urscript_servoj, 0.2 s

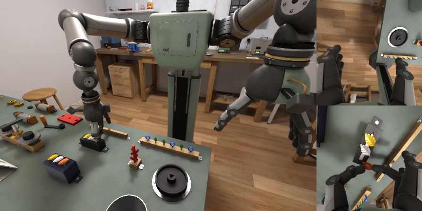R joints 103 31 -116 93 -70 10 -60, 563 -189 60, 0 0 -100, -86 -51 0, 13, tips 0 -18 129, 23 82 143, 0 13 130, -23 83 143. L joints 129 33 -134 81 -76 34 -140, 603 315 243, 0 0 -100, 0 -100 0, 126, tips 0 76 145, 23 -74 147, 0 -74 147, -23 -74 147. Torso joints 692. Base. Camera 912 215 454, -81 -33 -49, -37 93 -2
servoj([1.7906, 0.5446, -2.0260, 1.6209, -1.2166, 0.1680, -1.0396]) # right
rq_move(228) # right
set_thumb([0.000, -0.018, 0.129]) # right
set_index([0.023, 0.082, 0.143]) # right
set_middle([0.000, 0.013, 0.130]) # right
set_ring([-0.023, 0.083, 0.143]) # right
servoj([2.2534, 0.5777, -2.3300, 1.4168, -1.3242, 0.6004, -2.4448]) # left
rq_move(0) # left
set_thumb([0.000, 0.076, 0.145]) # left
set_index([0.023, -0.074, 0.147]) # left
set_middle([0.000, -0.074, 0.147]) # left
set_ring([-0.023, -0.074, 0.147]) # left
set_torso([0.692])
set_base([0.000, 0.000, 0.0000])

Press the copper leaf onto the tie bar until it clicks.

servoj([1.7782, 0.5298, -2.0192, 1.5591, -1.2204, 0.1721, -0.9981]) # right
rq_move(255) # right
set_thumb([0.000, -0.015, 0.128]) # right
set_middle([0.000, 0.010, 0.128]) # right
set_ring([-0.023, 0.084, 0.143]) # right
servoj([2.2543, 0.5785, -2.3297, 1.4181, -1.3246, 0.6004, -2.4445]) # left
set_base([0.000, 0.000, 0.0002])
